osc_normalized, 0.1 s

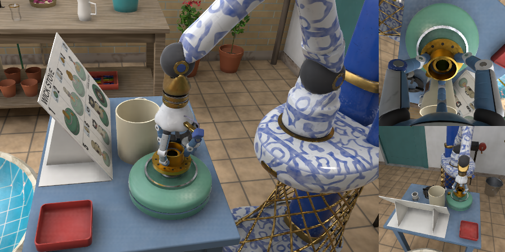R 461 -88 851, 0 0 -100, 89 -45 0, 54, tips 0 -34 146, 31 18 146, -30 17 146. Base. Camera 849 486 1424, -49 -65 -58, -83 56 7

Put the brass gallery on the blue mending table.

[-0.008, -0.005, 0.093, 0.000, 0.000, 0.000, 0.46, 0.000, 0.000, 0.000, 0.000, 0.000, 0.000, 0.000, 0.000, 0.000, 0.000, 0.000, 0.000]
